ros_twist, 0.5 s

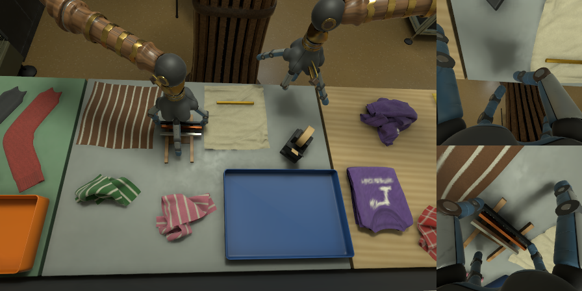R 489 -210 30, 0 1 -100, 0 100 1, 144, tips 0 -82 179, 123 0 174, 0 82 179, -121 0 175. L 348 193 106, 0 0 -100, 76 -65 0, 32, tips 0 26 179, 146 0 157, 0 -26 179, -146 0 157. Base. Camera 890 -125 800, -37 7 -93, 1 100 7

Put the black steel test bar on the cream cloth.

right_twist: {linear: {x: -0.010, y: 0.012, z: 0.048}, angular: {x: 0.00, y: 0.00, z: 0.00}}
right_gripper: {position: 0.129}
right_thumb: {thumb_x: 0.000, thumb_y: 0.000, thumb_z: 0.000}
right_index: {index_x: -0.008, index_y: 0.000, index_z: 0.005}
right_middle: {middle_x: 0.000, middle_y: 0.000, middle_z: 0.000}
right_ring: {ring_x: 0.002, ring_y: 0.000, ring_z: 0.002}
left_twist: {linear: {x: 0.000, y: 0.000, z: 0.000}, angular: {x: 0.00, y: 0.00, z: 0.00}}
left_gripper: {position: 0.032}
left_thumb: {thumb_x: 0.000, thumb_y: 0.000, thumb_z: 0.000}
left_index: {index_x: 0.000, index_y: 0.000, index_z: 0.000}
left_middle: {middle_x: 0.000, middle_y: 0.000, middle_z: 0.000}
left_ring: {ring_x: 0.000, ring_y: 0.000, ring_z: 0.000}
cmd_vel: {linear: {x: 0.000, y: 0.000}, angular: {z: 0.000}}
